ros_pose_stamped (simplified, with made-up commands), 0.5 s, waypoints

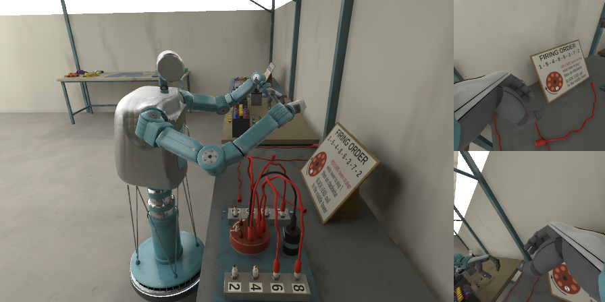R 636 -99 394, -13 95 -27, 97 18 15, 29, tips 15 24 125, 21 69 125, 4 68 125. L 624 224 284, -8 -53 -84, -98 18 -3, 30, tips 15 -25 124, 22 -69 126, 5 -70 126. Base. Camera 415 -1232 699, -4 91 -41, 100 3 -2
right_pose: {position: {x: 0.6362, y: -0.0989, z: 0.3943}, orientation: {x: -0.476, y: -0.640, z: -0.430, w: 0.422}}
right_gripper: {position: 0.0294}
right_thumb: {thumb_x: 0.0149, thumb_y: 0.0244, thumb_z: 0.1245}
right_index: {index_x: 0.0210, index_y: 0.0690, index_z: 0.1254}
right_middle: {middle_x: 0.0043, middle_y: 0.0685, middle_z: 0.1249}
left_pose: {position: {x: 0.6241, y: 0.2241, z: 0.2840}, orientation: {x: 0.611, y: -0.741, z: 0.188, w: 0.207}}
left_gripper: {position: 0.0298}
left_thumb: {thumb_x: 0.0150, thumb_y: -0.0246, thumb_z: 0.1240}
left_index: {index_x: 0.0217, index_y: -0.0692, index_z: 0.1256}
left_middle: {middle_x: 0.0045, middle_y: -0.0696, middle_z: 0.1257}
base: {forward: 0.0000, left: 0.0000, turn_left: 0.000}

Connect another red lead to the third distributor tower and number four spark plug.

right_gripper: {position: 0.0298}
right_thumb: {thumb_x: 0.0153, thumb_y: 0.0242, thumb_z: 0.1238}
left_pose: {position: {x: 0.6309, y: 0.2289, z: 0.1729}, orientation: {x: 0.589, y: -0.808, z: -0.005, w: -0.015}}
left_gripper: {position: 0.0283}
left_thumb: {thumb_x: 0.0148, thumb_y: -0.0247, thumb_z: 0.1240}
left_index: {index_x: 0.0216, index_y: -0.0698, index_z: 0.1249}
left_middle: {middle_x: 0.0046, middle_y: -0.0695, middle_z: 0.1257}
base: {forward: 0.0001, left: -0.0002, turn_left: 0.000}
